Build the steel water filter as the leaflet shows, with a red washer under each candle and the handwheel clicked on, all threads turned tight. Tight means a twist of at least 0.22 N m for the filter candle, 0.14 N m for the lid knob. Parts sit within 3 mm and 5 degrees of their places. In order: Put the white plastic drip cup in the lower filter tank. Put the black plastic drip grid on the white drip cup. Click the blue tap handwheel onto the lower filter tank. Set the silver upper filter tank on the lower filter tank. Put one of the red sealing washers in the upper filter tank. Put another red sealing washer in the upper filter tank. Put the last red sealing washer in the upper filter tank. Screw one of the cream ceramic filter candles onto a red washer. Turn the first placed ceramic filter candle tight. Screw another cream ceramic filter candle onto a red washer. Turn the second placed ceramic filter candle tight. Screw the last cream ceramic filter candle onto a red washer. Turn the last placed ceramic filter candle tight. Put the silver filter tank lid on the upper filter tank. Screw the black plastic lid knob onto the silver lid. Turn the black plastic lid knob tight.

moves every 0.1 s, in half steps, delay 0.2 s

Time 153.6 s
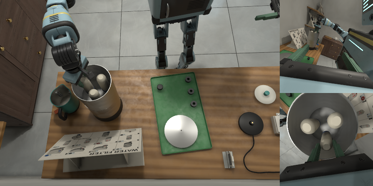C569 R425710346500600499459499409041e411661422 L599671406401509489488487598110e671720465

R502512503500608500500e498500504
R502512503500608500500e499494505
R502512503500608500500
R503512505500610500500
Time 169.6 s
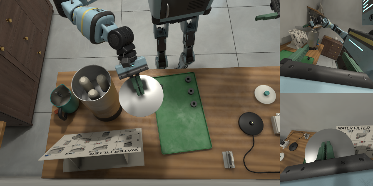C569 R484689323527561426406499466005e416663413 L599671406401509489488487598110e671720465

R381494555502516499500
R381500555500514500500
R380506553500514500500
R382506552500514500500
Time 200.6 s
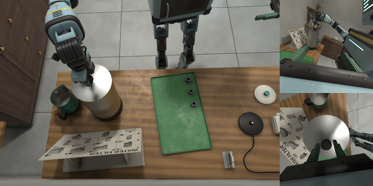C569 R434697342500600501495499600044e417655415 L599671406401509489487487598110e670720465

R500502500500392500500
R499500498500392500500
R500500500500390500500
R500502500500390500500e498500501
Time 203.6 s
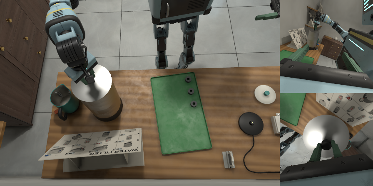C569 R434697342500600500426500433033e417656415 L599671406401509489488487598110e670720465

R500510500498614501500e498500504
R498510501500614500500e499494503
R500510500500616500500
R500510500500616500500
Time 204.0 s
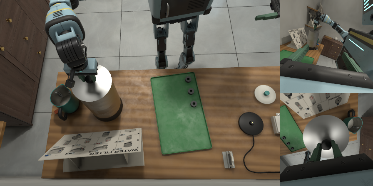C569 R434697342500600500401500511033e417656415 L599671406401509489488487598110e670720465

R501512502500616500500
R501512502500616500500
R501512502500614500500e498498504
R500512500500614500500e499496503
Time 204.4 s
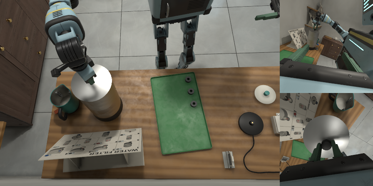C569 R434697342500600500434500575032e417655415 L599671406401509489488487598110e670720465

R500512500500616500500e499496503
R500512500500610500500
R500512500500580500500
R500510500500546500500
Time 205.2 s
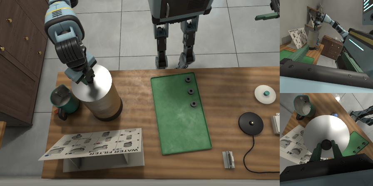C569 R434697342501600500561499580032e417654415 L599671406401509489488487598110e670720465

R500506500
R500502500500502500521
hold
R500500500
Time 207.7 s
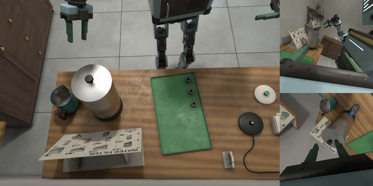C569 R427672374480576439557560556053e398678452 L599671406401509489488487598110e670720465

hold
hold
hold
hold
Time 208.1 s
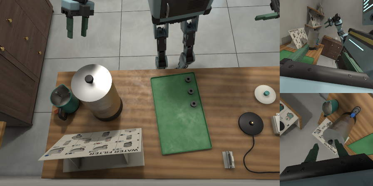C569 R427670375477576439556562555053e398676451 L599671406401509489488487598110e670720465

hold
hold
hold
hold
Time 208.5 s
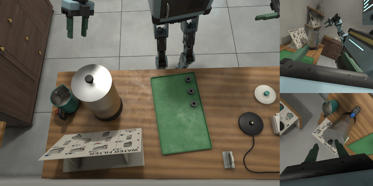C569 R427670375477576439556561556053e398676451 L599671406401509489488487598110e670720465

hold
hold
hold
hold
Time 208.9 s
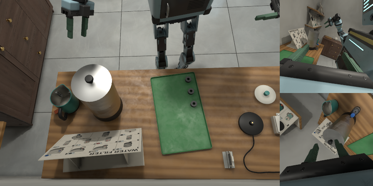C569 R427670375477576439556561556053e398676451 L599671406401509489488487598110e670720465

done
